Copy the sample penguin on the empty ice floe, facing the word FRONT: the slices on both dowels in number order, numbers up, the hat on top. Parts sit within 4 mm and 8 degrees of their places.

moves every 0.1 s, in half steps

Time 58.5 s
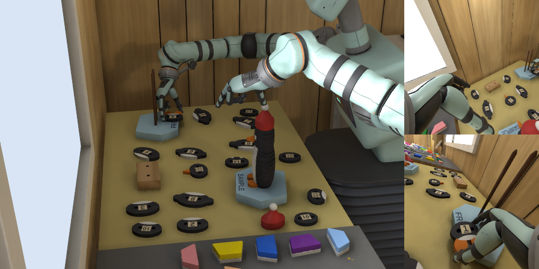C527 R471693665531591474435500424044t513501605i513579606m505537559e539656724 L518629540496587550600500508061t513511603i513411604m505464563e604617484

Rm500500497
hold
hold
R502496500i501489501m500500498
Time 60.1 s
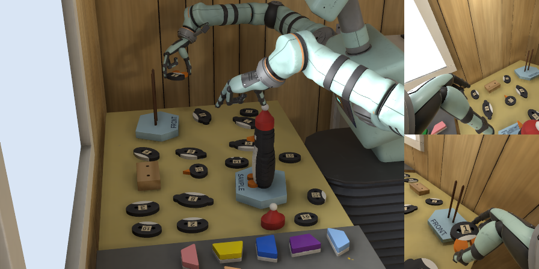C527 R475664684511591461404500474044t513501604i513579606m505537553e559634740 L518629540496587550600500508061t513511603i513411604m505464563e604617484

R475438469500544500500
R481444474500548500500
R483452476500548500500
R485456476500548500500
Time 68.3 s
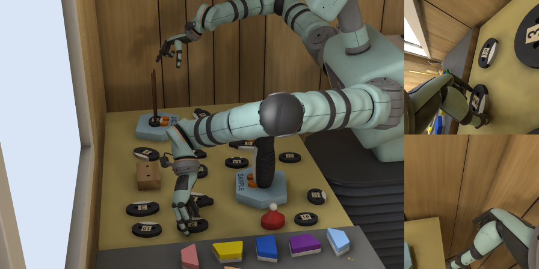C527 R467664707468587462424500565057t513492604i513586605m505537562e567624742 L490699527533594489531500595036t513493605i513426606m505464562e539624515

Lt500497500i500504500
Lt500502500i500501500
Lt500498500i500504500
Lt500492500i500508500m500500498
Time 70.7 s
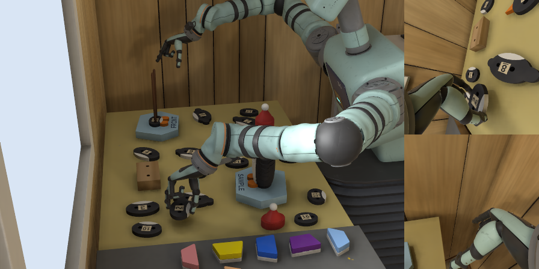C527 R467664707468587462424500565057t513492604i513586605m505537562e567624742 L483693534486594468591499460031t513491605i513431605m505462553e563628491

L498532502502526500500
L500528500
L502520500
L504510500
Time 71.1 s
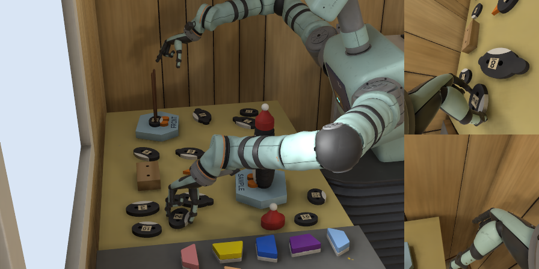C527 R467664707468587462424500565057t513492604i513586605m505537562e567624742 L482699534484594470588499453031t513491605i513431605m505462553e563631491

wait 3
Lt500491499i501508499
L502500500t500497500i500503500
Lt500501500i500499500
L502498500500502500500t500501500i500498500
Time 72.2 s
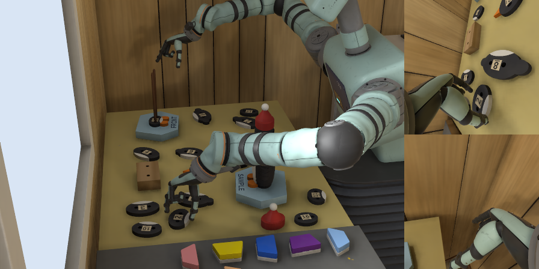C527 R467664707468587462424500565057t513492604i513586605m505537562e567624742 L482695534484594470588500452039t512495605i513426605m505463553e563629491

L502448498508496498500m500500505
L500456496516494492500m500500505
L500476492526490487500m500500505
L498488490536486483500
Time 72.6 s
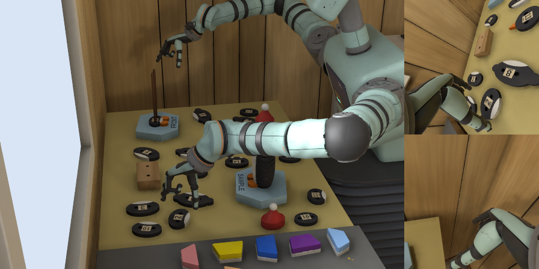C527 R467664707468587462424500565057t513492604i513586605m505537562e567624742 L482688533493598484591500458049t512503605i513419605m505463560e566625490

L496496490546484481500
L498500490552482481500m500500501
L500502488552482483500m500500501
L500504488554482485500
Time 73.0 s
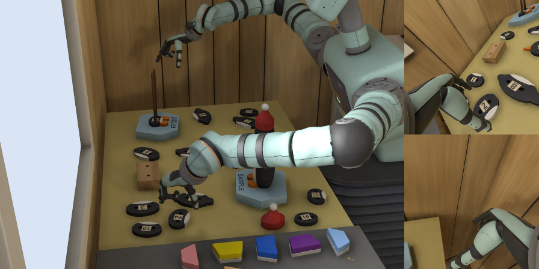C527 R467664707468587462424500565057t513492604i513586605m505537562e567624742 L482688532507597522596500470049t512503605i513419605m505463562e567627489

L500504488554482487500
L500506488552482487500
L502514492544484491500
L502522496536488495500
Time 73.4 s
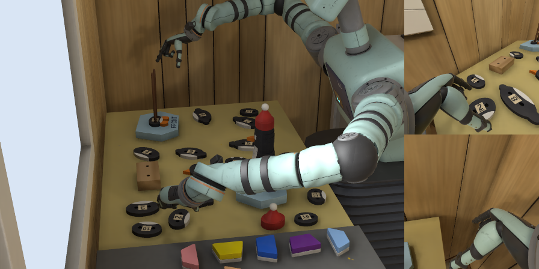C527 R467664707468587462424500565057t513492604i513586605m505537562e567624742 L482691531510582556598500483049t512503605i513419605m505463562e569634487

L502524498522492496500
L502524498510496498500
L502514500
hold
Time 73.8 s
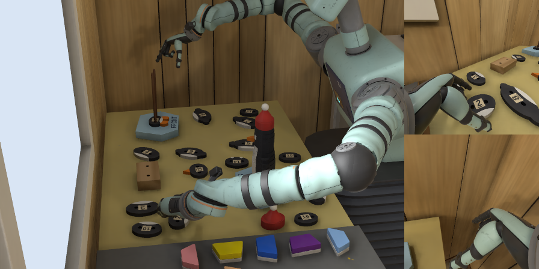C527 R467664707468587462424500565057t513492604i513586605m505537562e567624742 L481695531509578562599500485049t512503605i513419605m505463562e569639487

hold
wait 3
L502496502
hold
hold
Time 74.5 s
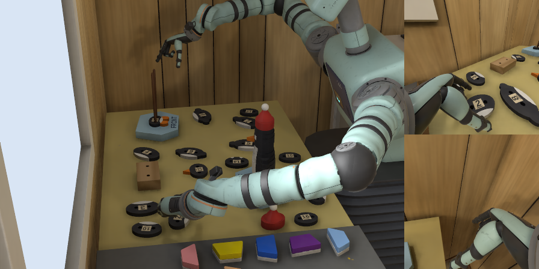C527 R467664707468587462424500565057t513492604i513586605m505537562e567624742 L482695531510578562599500485049t512503605i513419605m505463562e569639487

hold
L502510500500504500500t500495500i500506500e494526502
L500520500500506500500t500489500i500511500e490540504
L500516500t500489500i500512500e492532504
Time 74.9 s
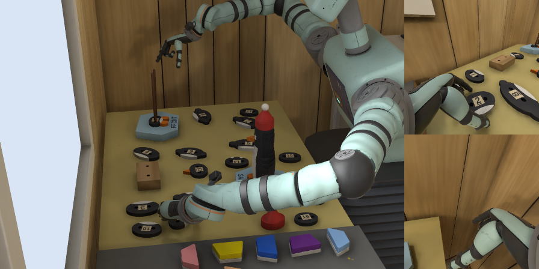C527 R467664707468587462424500565057t513492604i513586605m505537562e567624742 L481698531511578562598499483038t512496605i513427605m505463562e569643487

L502506500500502502500t500490500i500511500
Lt500492500i500505500
Lt500502500i500501500
Lt500499500i500504500
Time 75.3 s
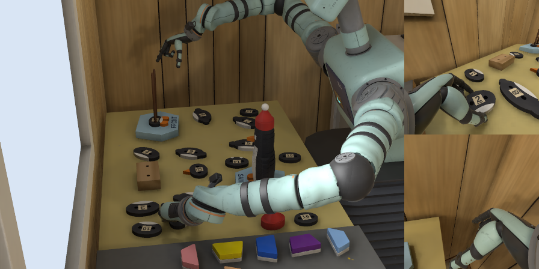C527 R467664707468587462424500565057t513492604i513586605m505537562e567624742 L481699531511578562598500482032t513492605i512432605m505463562e569645487

Lt501495499i501509499m500500498
Lt500490499i501511499m500500497
Li501509499
Lt500487499i501512498m500500497
L502494500
L500474504m500500497
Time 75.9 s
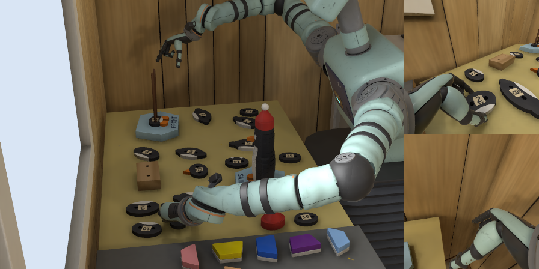C527 R467664707468587462424500565057t513492604i513586605m505537562e567624742 L481699531511578562598500482030t512491604i513435605m505463558e569645487

L498452514
L489436542500498500500
L480428568m500500498
L474432587500496500500
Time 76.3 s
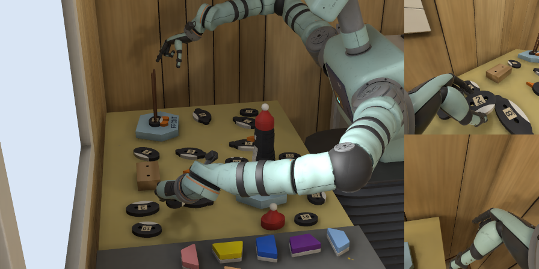C527 R467664707467587462424500565057t513492604i513586605m505537562e567624742 L479687540511578562599500483030t512492604i513435605m505463556e567639488

L472442601502494500500
L470450607502494500500m500500498
L470452607500494500500
L472452607
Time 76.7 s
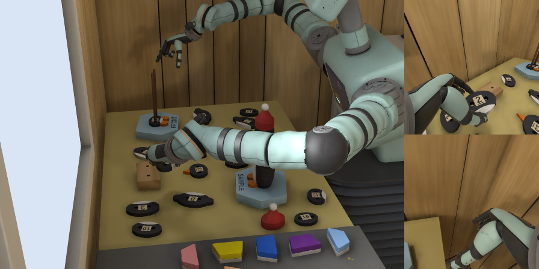C527 R467664707468587462424500565057t513492604i513586605m505537562e567624742 L472676563509578562599499487030t512492604i513435605m505463554e555633495

L472454607500494502500
L470454605e439466565
L470454607500494500500
L470454607500492500500
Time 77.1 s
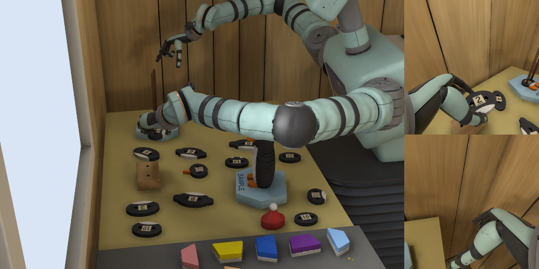C527 R467664707468587462424500565057t513492604i513586605m505537562e567624742 L465666587506578562600499490030t512492604i513435605m505463553e543625509

L470454605
L470454605502494502500
L470454605502492502500
L470454605e462482605
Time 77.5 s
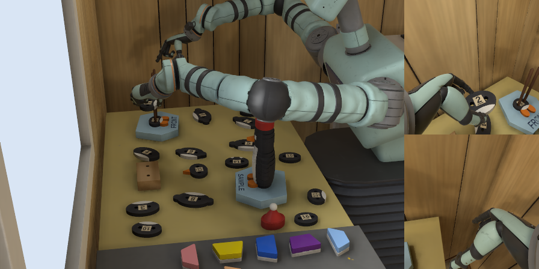C527 R467664707468587462424500565057t513492604i513586605m505537562e567624742 L458657611504578563600500495030t512492604i513435605m505463553e533620528

L470454605500494502500e469482613
L470454605500492502500
L472456603502492500500
L478462600502494500500
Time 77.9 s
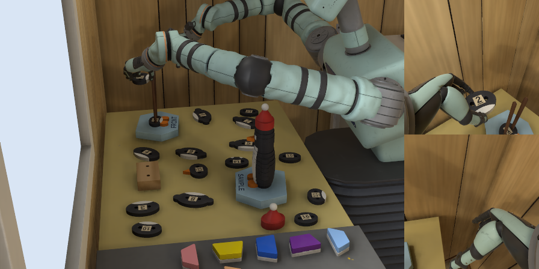C527 R467664707468587462424500565057t513492604i513586605m505537562e567624742 L451647635501578563600499499030t512492604i513435605m505463553e528617554

L484470588502494502500
L495484562
L505496536
L508500514
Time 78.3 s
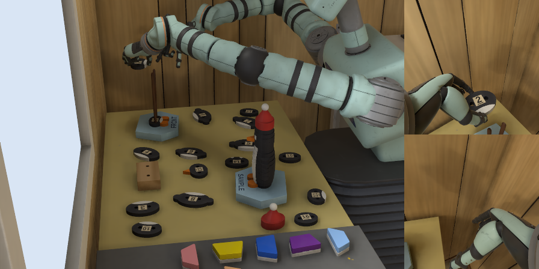C527 R467664707468587462424500565057t513492604i513586605m505537562e567624742 L450644650500578563600500501030t512492604i513435605m505463553e529619572

hold
hold
hold
L504496498
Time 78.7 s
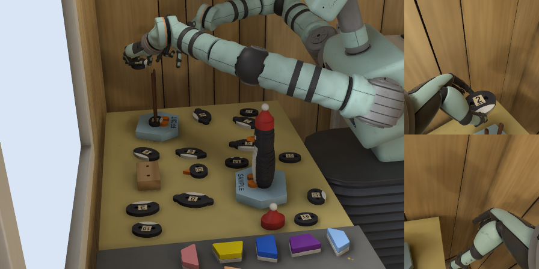C527 R467664707468587462424500565057t513492604i513586605m505537562e567624742 L450644650499577563600500501030t512492604i513435605m505463553e529619573

hold
hold
hold
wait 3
L516502500500504500500
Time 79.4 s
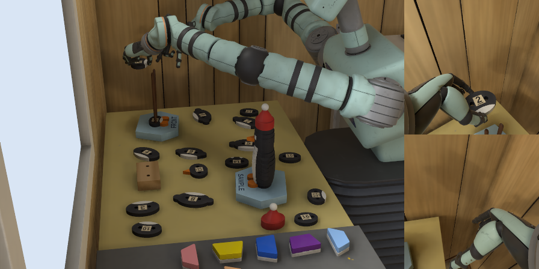C527 R467664707468587462424500565057t513492604i513586605m505537562e567624742 L450644651499577563600500501030t512492604i513435605m505463553e529619573

L528506505500508500500
L538508507500512500500
L544510509500514500500
L534510507500510500500e498500486
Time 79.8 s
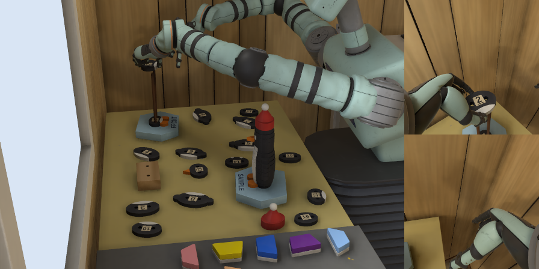C527 R467664707468587462424500565057t513492604i513586605m505537562e567624742 L457647653504578563600500492030t512492604i513435605m505463553e528618567

L522512502500506498500e498504496
L512512502e498512502
L504514498e496514506
L504522496
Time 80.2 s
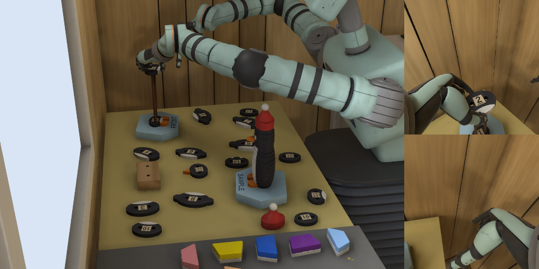C527 R467664707468587462424500565057t513492604i513586605m505537562e567624742 L459650653506578563600499491030t512492604i513435605m505463553e528618566

L504530496500498500500
L504542498500496500500
L504556498500496502500
L504566498500494502500
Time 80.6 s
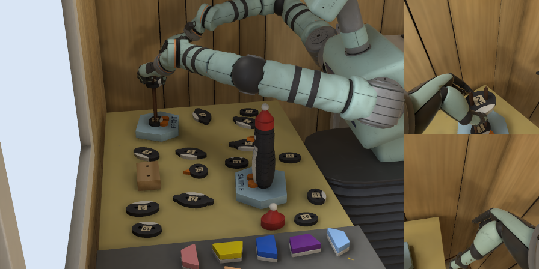C527 R467664707468587462424500565057t513492604i513586605m505537562e567624742 L459662653504578563600500493030t512492604i513435605m505463553e527622565

L504566498500494500500
L504566498500494500500
L504566498500494500500e498528514
L504564498500494500500e498528518
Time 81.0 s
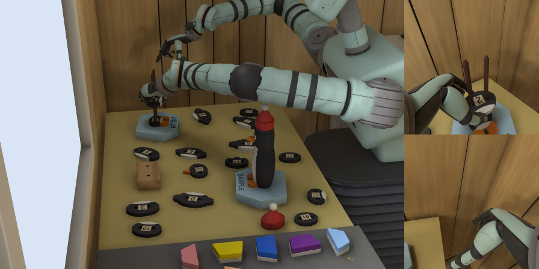C527 R467664707468587462424500565057t513492604i513586605m505537562e567624742 L459677653502578563600500498030t512492604i513435605m505463553e526627567

L504564498500494500500e500532516
L504556498500496500500
L502496496500500500500
R502494496 Lt502488499m500499499
